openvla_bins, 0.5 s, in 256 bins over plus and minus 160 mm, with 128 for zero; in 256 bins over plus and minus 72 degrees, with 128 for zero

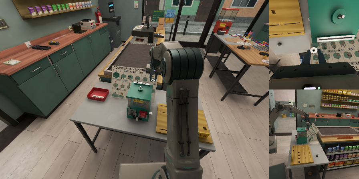R 137 -77 803, 4 62 79, -98 -15 16, 23. Base. Head -1 41. Camera 734, 0 -75 -66

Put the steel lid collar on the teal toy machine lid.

67 143 79 127 128 128 1 128 128 128 128 128
